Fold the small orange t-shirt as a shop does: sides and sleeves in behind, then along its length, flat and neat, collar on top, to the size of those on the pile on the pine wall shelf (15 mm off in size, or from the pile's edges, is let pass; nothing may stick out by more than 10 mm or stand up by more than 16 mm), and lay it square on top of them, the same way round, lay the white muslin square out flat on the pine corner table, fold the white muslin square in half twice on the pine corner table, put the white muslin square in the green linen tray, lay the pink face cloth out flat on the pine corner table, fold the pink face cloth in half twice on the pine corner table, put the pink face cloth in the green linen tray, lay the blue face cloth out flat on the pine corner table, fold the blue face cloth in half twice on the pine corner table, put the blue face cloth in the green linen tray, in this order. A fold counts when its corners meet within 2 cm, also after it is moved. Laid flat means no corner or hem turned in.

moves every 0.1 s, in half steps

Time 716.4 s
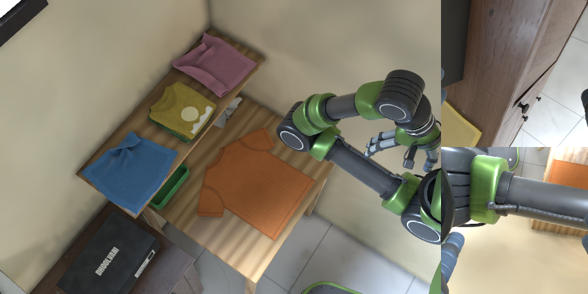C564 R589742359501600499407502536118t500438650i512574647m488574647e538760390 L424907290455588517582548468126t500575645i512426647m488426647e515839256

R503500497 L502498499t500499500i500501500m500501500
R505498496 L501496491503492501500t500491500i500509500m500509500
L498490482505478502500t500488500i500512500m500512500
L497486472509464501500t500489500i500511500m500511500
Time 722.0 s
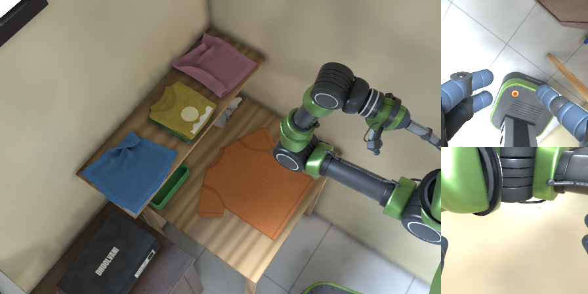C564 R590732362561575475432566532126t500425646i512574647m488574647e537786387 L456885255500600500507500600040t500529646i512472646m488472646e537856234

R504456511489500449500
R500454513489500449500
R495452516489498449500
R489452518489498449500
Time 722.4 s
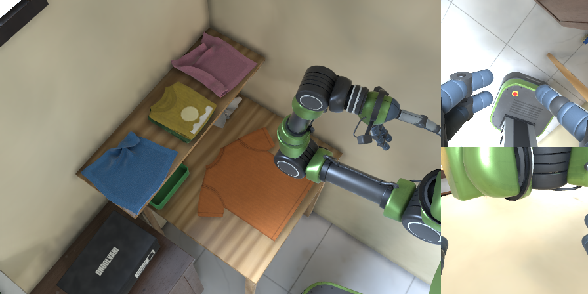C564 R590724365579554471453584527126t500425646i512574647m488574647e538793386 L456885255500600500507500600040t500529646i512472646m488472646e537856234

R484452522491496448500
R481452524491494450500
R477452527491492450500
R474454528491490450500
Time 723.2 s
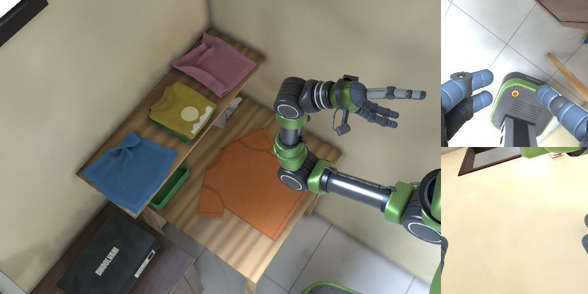C564 R582709374598503478502598519126t500425646i512574647m488574647e541808381 L456885255500600500507500600040t500529646i512472646m488472646e537856234

R457464536498478452500
R455466536499476454500
R450470538497476454500
R446472540497474454500
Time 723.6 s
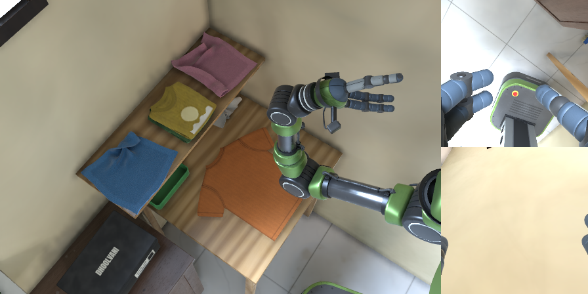C564 R574703380597478490524595520126t500425646i512574647m488574647e543814378 L456885255500600500507500600040t500529646i512472646m488472646e537856234

R440476540495474455500
R436480541495472455500
R431484540493472456500
R429488541493472456500
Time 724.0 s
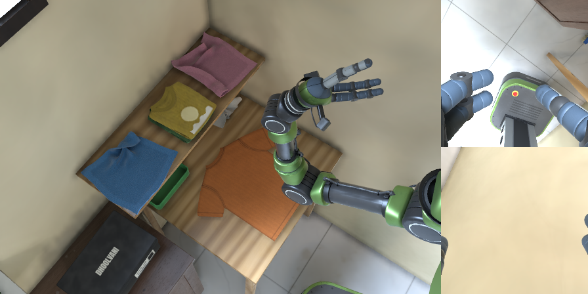C564 R563699387589455505543588522126t500425646i512574647m488574647e545820375 L456885255500600500507500600040t500529646i512472646m488472646e537856234

R425492540492470456500
R429498539493472460500
R446500529494478470500
hold
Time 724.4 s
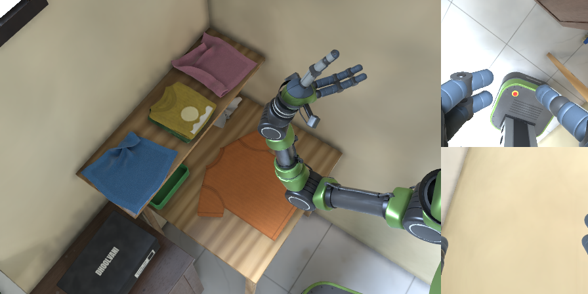C564 R552698393577439519556578526126t500425646i512574647m488574647e548826372 L456885255500600500507500600040t500529646i512472646m488472646e537856234

R489500506497494492500
hold
hold
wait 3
R506498498
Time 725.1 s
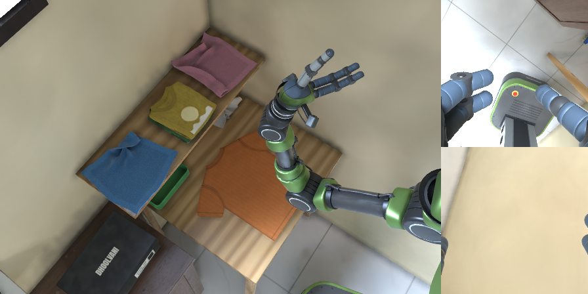C564 R551698393575437520557577526126t500425646i512574647m488574647e548827371 L456885255500600500507500600040t500529646i512472646m488472646e537856234

R508498497
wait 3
R504498499
hold
hold
R503498501
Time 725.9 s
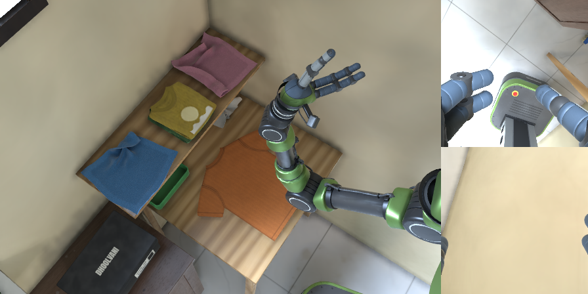C564 R551698393575437520557578526126t500425646i512574647m488574647e548827371 L456885255500600500507500600040t500529646i512472646m488472646e537856234

R492500507500494494500
R470502517497484484500
R439506531494470470500
R404518547488456458500
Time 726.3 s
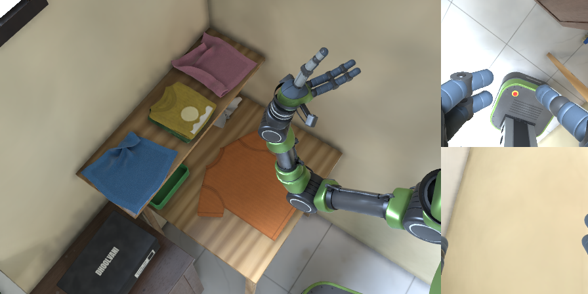C564 R547698396569433526561574529126t500425646i512574647m488574647e549828370 L456885255500600500507500600040t500529646i512472646m488472646e537856234

R367536562481440445500
R334564571470428436500
R308600576459418429500
R292644573445412426500
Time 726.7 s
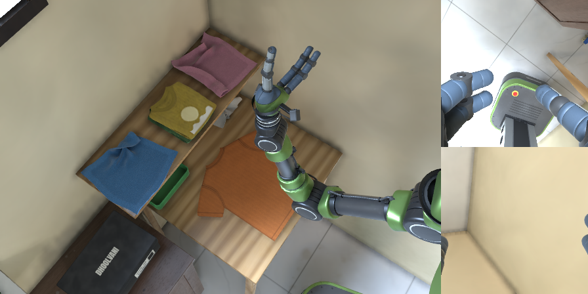C564 R523706407532422554569558544126t500425646i512574647m488574647e554835366 L456885255500600500507500600040t500529646i512472646m488472646e537856234

R291688563432412424500
R303728548419416424500
R328758529410424429500
R362772511406436435500
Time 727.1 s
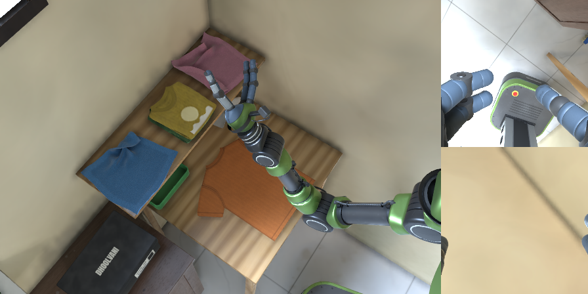C564 R489738416472448581567550555126t500425646i512574647m488574647e563845359 L456885255500600500507500600040t500529646i512472646m488472646e537856234

R398768492408448440500
R432744481415462449500
R462706475428474457500
R482656477445482468500
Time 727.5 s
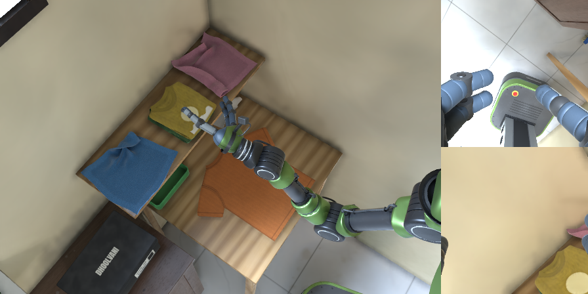C564 R474779415444500583570554548126t500425646i512574647m488574647e572852354 L456885255500600500507500600040t500529646i512472646m488472646e537856234

R494602481463490479500
R500554487
R502522493490498495500
hold
